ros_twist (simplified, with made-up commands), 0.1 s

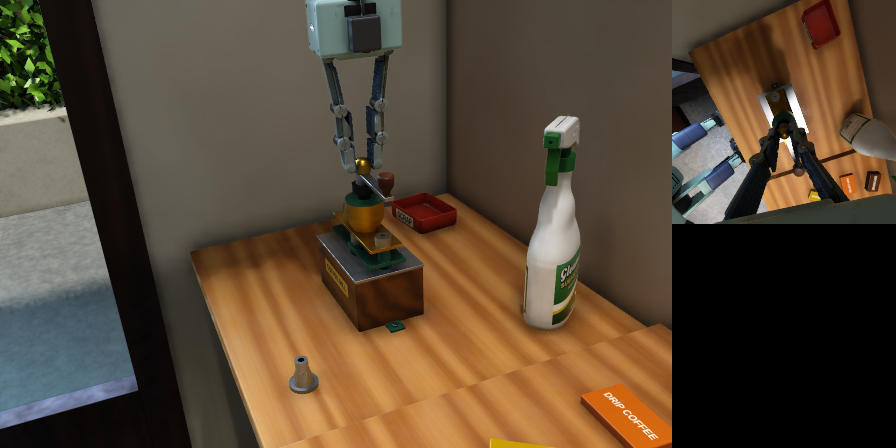R 544 63 206, 0 0 -100, 98 -22 0, 19. Base. Camera 195 -598 466, 38 82 -43, 89 -45 -7

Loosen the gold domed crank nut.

twist: {linear: {x: -0.004, y: 0.003, z: 0.001}, angular: {x: 0.00, y: 0.00, z: 2.22}}
gripper: {position: 0.009}
cmd_vel: {linear: {x: 0.000, y: 0.000}, angular: {z: 0.00}}
